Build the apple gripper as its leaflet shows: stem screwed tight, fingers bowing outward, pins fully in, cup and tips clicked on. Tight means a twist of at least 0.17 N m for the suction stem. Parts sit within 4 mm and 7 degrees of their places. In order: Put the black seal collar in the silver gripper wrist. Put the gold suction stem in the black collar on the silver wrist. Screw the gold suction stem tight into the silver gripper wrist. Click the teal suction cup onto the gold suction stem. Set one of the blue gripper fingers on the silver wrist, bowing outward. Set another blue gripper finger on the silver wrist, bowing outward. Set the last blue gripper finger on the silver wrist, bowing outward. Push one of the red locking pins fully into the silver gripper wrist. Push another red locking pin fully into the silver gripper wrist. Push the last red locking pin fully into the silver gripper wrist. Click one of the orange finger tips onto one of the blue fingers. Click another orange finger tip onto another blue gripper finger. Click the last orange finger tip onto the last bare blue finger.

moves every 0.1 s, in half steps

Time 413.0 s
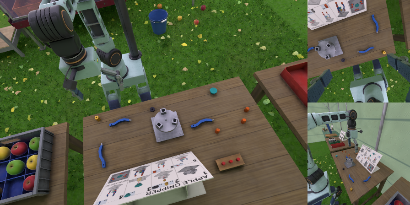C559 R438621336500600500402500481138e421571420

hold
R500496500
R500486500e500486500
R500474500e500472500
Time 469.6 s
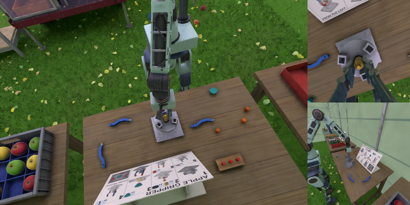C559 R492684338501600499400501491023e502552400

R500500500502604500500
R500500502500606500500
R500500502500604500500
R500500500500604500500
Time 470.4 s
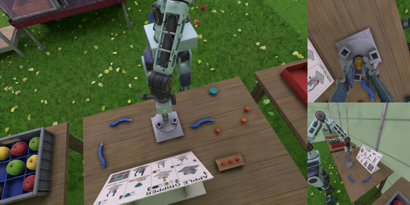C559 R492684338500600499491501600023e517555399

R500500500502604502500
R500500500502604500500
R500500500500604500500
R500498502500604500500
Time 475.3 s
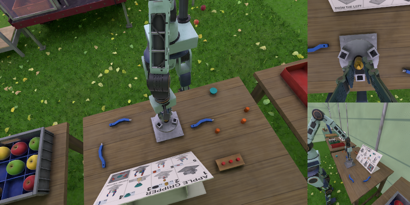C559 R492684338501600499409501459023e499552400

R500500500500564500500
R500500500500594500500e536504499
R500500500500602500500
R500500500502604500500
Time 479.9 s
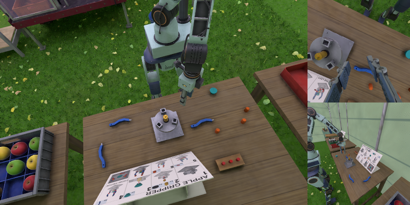C559 R521674358494600499557505582051e535547425

R571500549502464502508
R571500547504464504500
R571500547504464504507
R573500547502462504500
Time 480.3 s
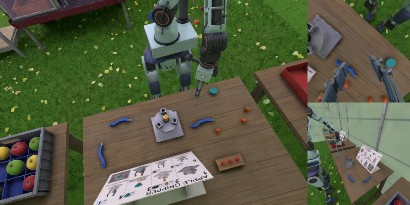C559 R537674369492600498532504595064e536544434

R571500547502464504505
R571508549504464504500
R571520549504464504500
R571532547504464504500
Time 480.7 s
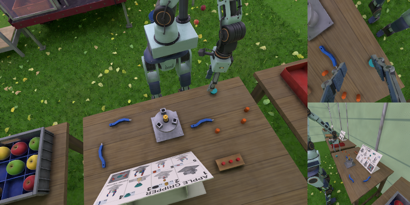C559 R552676380489599497504503600069e539544440

R569542546504464504500
R558560539504470502500
R541568528502480502500
R520562516502488500500
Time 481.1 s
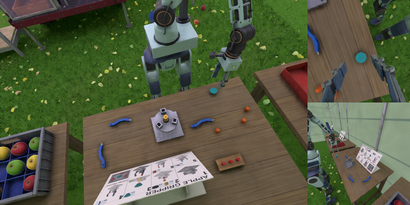C559 R564688388486599497482501598069e550551441

R507546505
R498524500
hold
hold
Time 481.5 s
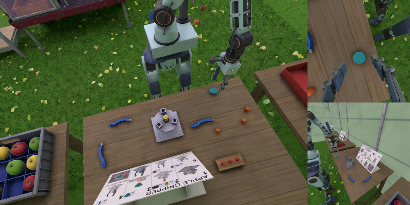C559 R565694389487599497480500598069e553554438

R500500500500500500500
R500504500500500500493
R500522500
R498540500500500500489
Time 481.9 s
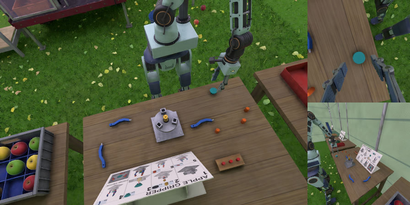C559 R565696389487599497480500598063e554555437

R496550498
R496548498
R494540499
R494532499
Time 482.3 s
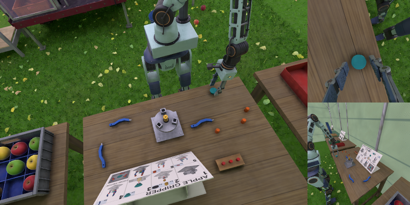C559 R564706389486599497480500598058e560561432

R498520500
hold
hold
R500498500500498500460
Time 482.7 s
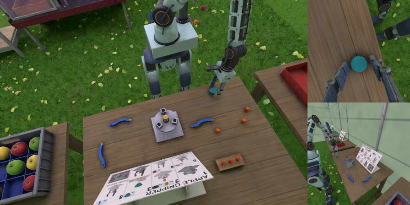C559 R564709389487599497480500598058e561562431

R500500500500498500460
R500500500500500500460
R500500502500502500460
R500500500500500500490
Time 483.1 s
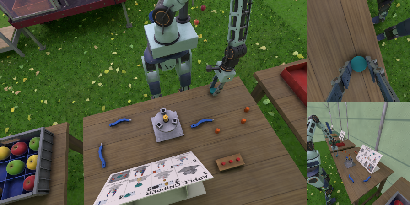C559 R564709389487599497480500598039e561562431

R500500500500500500490
R500498500500500500490
R500486500
R500470500
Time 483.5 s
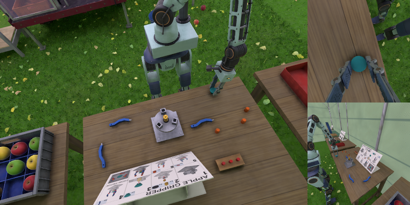C559 R564707389487599497480500598039e560561431

R500458500
R498454500
R500462500
R500472500
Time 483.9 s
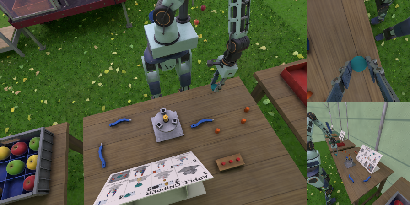C559 R564699389487599497480500598039e555556436

R500486500
R500496500
hold
hold
R483492488500492500500
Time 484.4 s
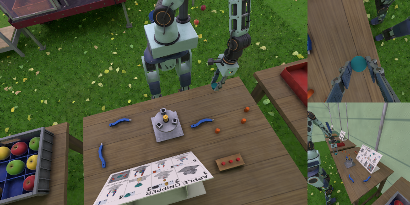C559 R564697389487599497480500598039e554555437

R463482473500484500500
R444470461502478498500
R429464453502472498500
R423460447502468500500
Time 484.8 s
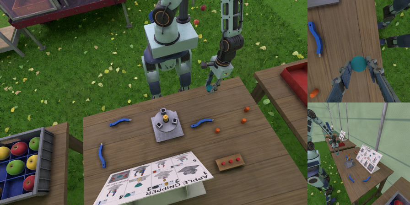C559 R555692382488599496467500594039e545550432

R421462447500468502500
R420460445500466502500
R422460445500466500500
R420460445500466500500
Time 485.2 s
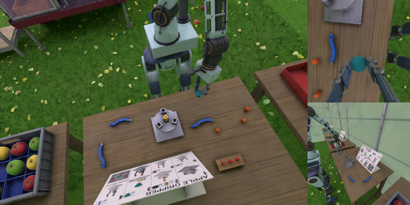C559 R535682369490599493441500581039e531544428

R422460445500468502500
R422460445498466502500
R420462445498466502500
R420460445498468502500
